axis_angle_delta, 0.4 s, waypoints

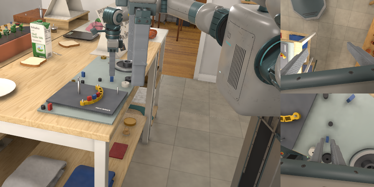R 499 -423 58, 0 0 -100, 3 -100 0, 22. L 459 242 353, 0 0 -100, 0 100 0, 128. Base. Camera 514 784 565, -12 -88 -45, -99 9 7

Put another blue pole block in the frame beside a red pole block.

right position: 0.0 0.1 -2.4; rotation: -0.27 -0.96 0.00 0.4
left position: 0.0 0.0 0.0
base: 0.0 0.0 0.0
